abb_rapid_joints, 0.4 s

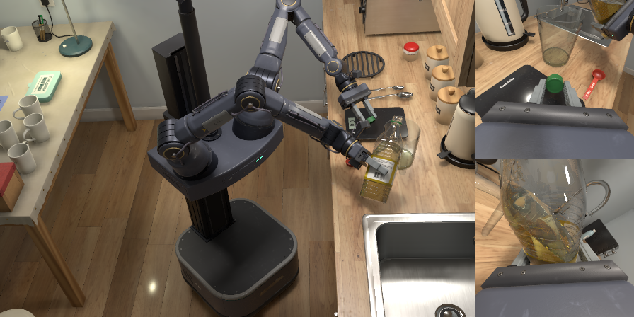R joints -51 71 -10 73 64 -48 78, 639 201 130, 97 8 -21, 22 -58 78, 78. L joints -57 -48 -93 129 -32 5 132, 394 409 76, 85 -17 -50, -19 -98 1, 36. Torso joints 542. Camera 1382 -847 1479, -59 40 -70, 65 76 -11
T_ROB_R: MoveAbsJ [-50.7,70.9,-10.1,72.5,63.6,-47.9,78.3], vmax, fine, tool0;
T_ROB_R: g_MoveTo 78.5;
T_ROB_L: MoveAbsJ [-56.9,-47.7,-92.5,129.0,-31.9,5.2,131.9], vmax, fine, tool0;
T_ROB_L: g_MoveTo 35.7;
Set_torso [542.0];

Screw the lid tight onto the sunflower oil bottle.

T_ROB_R: MoveAbsJ [-48.0,67.3,-5.3,76.2,61.1,-45.2,92.6], vmax, fine, tool0;
T_ROB_R: g_MoveTo 73.9;
T_ROB_L: MoveAbsJ [-56.1,-33.1,-83.1,127.5,-23.7,9.9,139.1], vmax, fine, tool0;
T_ROB_L: g_MoveTo 29.8;
